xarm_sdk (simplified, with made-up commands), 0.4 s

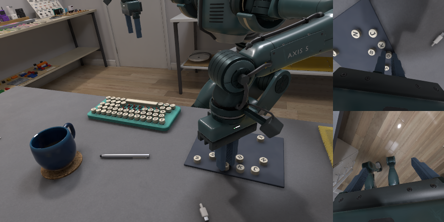R 382 -166 186, 0 0 -100, 0 -100 0, 110. L 416 506 25, 1 0 -100, 100 6 1, 15. Base. Camera 647 794 385, -30 -80 -52, -91 41 -10
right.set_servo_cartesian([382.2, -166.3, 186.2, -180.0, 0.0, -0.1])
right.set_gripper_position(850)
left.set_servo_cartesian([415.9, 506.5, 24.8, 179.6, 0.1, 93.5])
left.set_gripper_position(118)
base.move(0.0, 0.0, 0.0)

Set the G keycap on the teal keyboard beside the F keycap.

left.set_servo_cartesian([418.7, 498.3, 54.0, 179.5, 0.1, 88.5])
left.set_gripper_position(0)
base.move(-0.1, 0.1, 0.0)
